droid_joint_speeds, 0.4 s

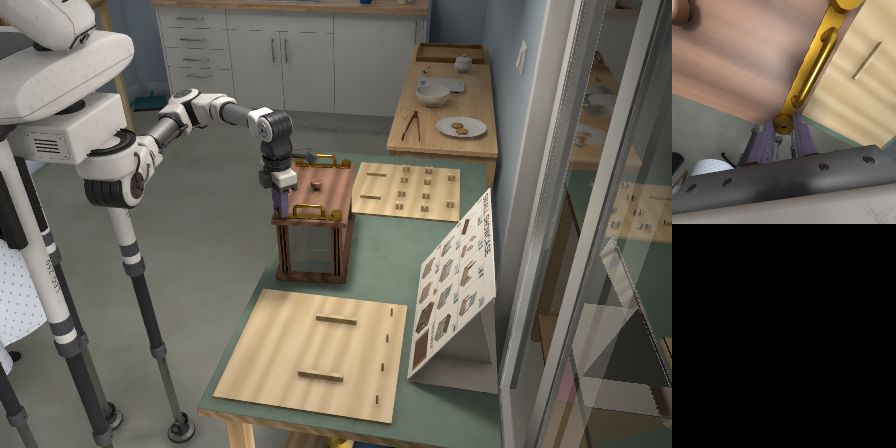R joints -92 95 77 128 78 97 100, 567 172 218, 0 0 -100, 67 -74 0, 25. Torso joints 651. Base. Camera 966 -986 965, -18 82 -55, 98 21 -1

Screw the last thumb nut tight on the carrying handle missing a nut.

[0.00, 0.01, 0.00, 0.00, 0.00, 0.00, 2.00, 0.64, -0.003, 0.000, 0.000, 0.000]
